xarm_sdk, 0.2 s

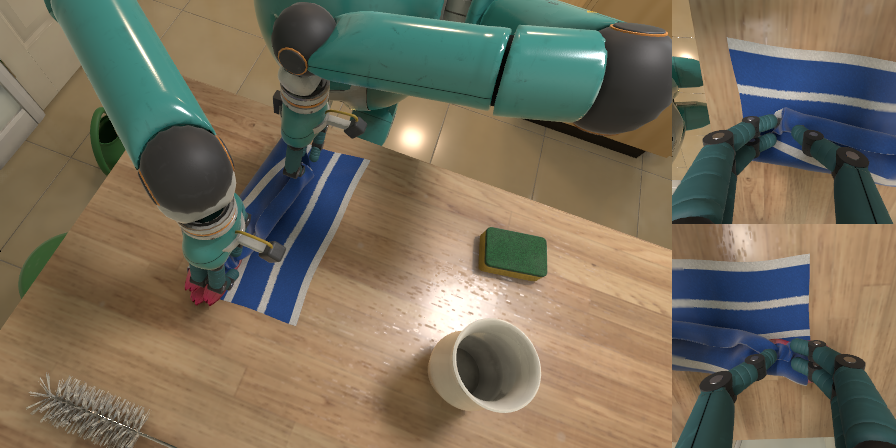R 564 62 68, 0 0 -100, 100 6 0, 15, tips 0 -17 145, 12 15 146, -12 15 146. L 366 76 44, 1 1 -100, 100 6 1, 15, tips 0 17 145, 12 -15 147, -12 -15 146. Base. Camera 688 223 614, -39 -9 -92, -40 91 8
right.set_servo_cartesian([563.9, 61.6, 67.9, 180.0, 0.0, 93.6])
right.set_gripper_position(98)
right.move_thumb(0.0, -16.5, 145.4)
right.move_index(11.5, 15.1, 146.4)
right.move_middle(-11.5, 15.2, 146.4)
left.set_servo_cartesian([365.9, 76.3, 44.3, 179.6, -0.4, 93.7])
left.set_gripper_position(103)
left.move_thumb(0.0, 17.0, 145.4)
left.move_index(11.5, -15.3, 146.7)
left.move_middle(-11.5, -15.4, 146.2)
base.move(0.0, 0.0, 0.0)

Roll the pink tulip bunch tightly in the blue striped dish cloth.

right.set_gripper_position(105)
right.move_thumb(0.0, -16.8, 145.2)
right.move_index(11.5, 15.7, 146.8)
right.move_middle(-11.5, 15.7, 146.6)
left.set_servo_cartesian([366.0, 76.3, 44.3, 179.6, -0.3, 93.7])
left.move_thumb(0.0, 16.5, 145.2)
left.move_index(11.5, -15.8, 146.5)
left.move_middle(-11.5, -15.8, 146.2)
base.move(-0.1, 0.0, 0.0)
